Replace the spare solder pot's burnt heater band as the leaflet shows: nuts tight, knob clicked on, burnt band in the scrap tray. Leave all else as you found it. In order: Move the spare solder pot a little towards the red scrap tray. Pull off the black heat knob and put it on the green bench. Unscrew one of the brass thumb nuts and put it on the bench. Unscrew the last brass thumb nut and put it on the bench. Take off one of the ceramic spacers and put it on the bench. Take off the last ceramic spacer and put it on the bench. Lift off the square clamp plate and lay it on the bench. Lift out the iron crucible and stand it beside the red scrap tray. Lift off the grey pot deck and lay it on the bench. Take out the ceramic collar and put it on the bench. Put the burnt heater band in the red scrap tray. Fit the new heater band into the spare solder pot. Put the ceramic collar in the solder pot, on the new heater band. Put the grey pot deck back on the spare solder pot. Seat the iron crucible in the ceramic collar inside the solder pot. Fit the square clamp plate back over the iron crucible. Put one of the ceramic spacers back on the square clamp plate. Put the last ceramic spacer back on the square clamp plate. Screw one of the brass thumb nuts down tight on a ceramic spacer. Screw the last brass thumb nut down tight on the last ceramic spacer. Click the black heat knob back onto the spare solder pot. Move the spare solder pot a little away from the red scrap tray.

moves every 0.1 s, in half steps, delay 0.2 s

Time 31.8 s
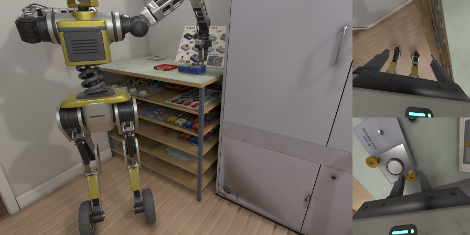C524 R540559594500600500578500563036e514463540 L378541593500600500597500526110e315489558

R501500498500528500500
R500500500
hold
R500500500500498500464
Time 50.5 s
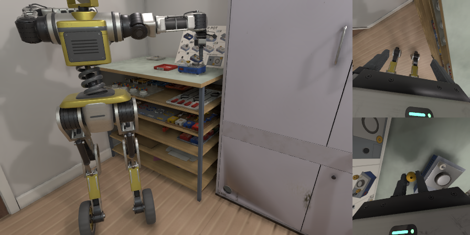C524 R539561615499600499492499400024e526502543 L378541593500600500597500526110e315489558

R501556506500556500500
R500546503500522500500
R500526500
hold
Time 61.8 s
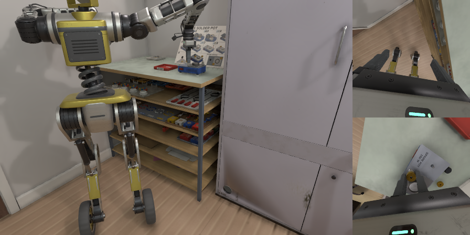C524 R517559590500600500476500597024e524477524 L378541593500600500597500526110e315489558

R498500499500378500500
R498500499502378501500
R498500499502380501500
R498500499499380502500
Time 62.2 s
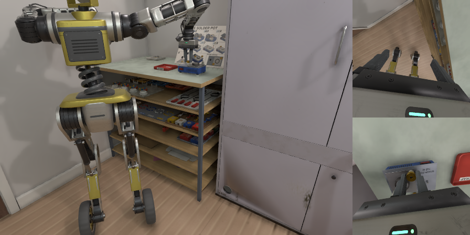C524 R517559590500600500409500542024e525480523 L379541593500600500597500526110e315489558

R498500499499378502500
R498500499500378500500e504516498
R498500499500378500500
R498500499500378500500
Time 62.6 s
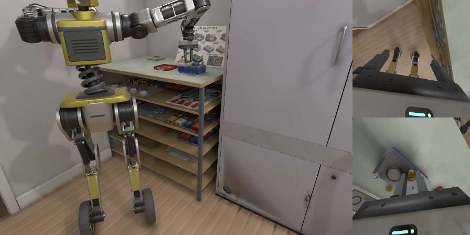C524 R517559590500600500406500467024e526482522 L379541593500600500597500526110e315489558

R498500499500380500500
R498500499499380502500
R498500499499378502500
R498500499500378500500e504514495
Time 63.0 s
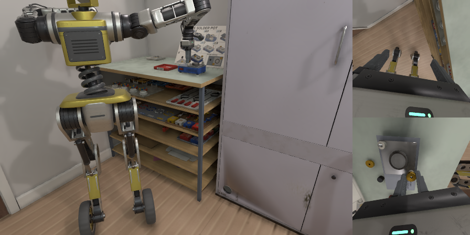C524 R517559590500600500466500406024e526484522 L378541593500600500597500526110e315489558

R498500499500378500500
R498500499499380502500
R498500499499380502500
R498500499499378502500
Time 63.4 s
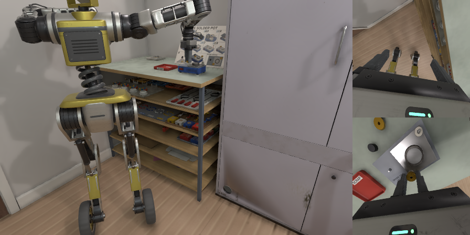C524 R517559590500600500561500420024e527486521 L379541593500600500597500526110e315489558

R498500499500404500500
R498500499500452500500
hold
hold
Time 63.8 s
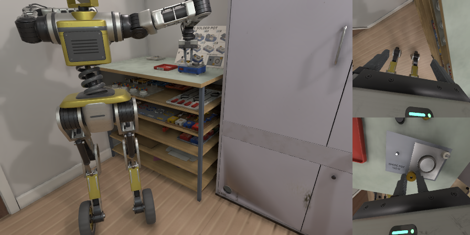C524 R517559590500600500599500490024e527487521 L378541593500600500597500526110e315489558

R500500500499502502512
hold
R500500500
hold
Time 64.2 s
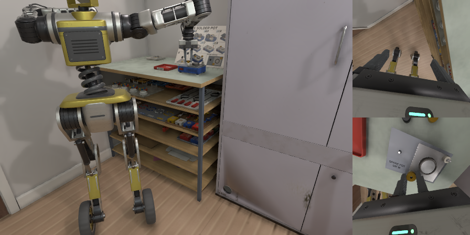C524 R517559590500600500600500496032e527487521 L378541593500600500597500526110e315489558

R500500500500508500500
R500500500500548500500
R500500500500594500500e501502496
R500498500500616500500
